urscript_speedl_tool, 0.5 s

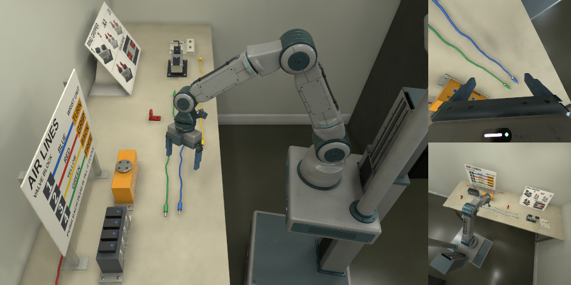R -78 863 766, -7 97 -25, 82 -8 -56, 110. Base. Camera 976, 3 71 70, 100 -4 0

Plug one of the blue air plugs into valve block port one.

speedl(in_tool([-0.148, 0.094, 0.125, -0.18, -0.09, -1.02]), a=5)
rq_move(0)
set_base([0.000, 0.000, 0.000])
